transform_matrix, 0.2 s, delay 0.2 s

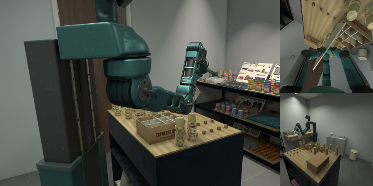R 264 592 342, -30 54 -79, -82 -57 -8, 0, tips 0 -11 153, 6 4 152, -6 4 152. Base. Camera 237 -536 534, -23 95 -22, 97 22 -5
matrix: 0.490 -0.819 -0.299 0.264 -0.621 -0.569 0.539 0.592 -0.612 -0.078 -0.787 0.342; gripper: 0.000; thumb: 0.000 -0.011 0.153; index: 0.006 0.004 0.152; middle: -0.006 0.004 0.152
base: 0.000 0.000 0.000

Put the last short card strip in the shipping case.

matrix: 0.490 -0.819 -0.300 0.264 -0.621 -0.569 0.539 0.593 -0.612 -0.077 -0.787 0.341; thumb: 0.000 0.004 0.145; index: -0.010 -0.005 0.141; middle: 0.009 -0.005 0.141
base: -0.053 0.001 -0.054
